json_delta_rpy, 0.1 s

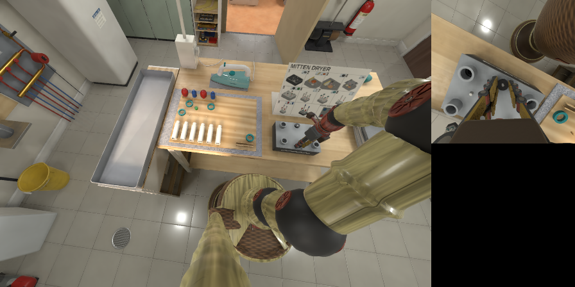R 353 -244 81, 0 0 -100, -44 90 0, 25. Base. Camera 30 194 797, 39 2 -92, 6 -100 0

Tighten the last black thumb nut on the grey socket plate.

{"arm": {"grip": 0.00}}
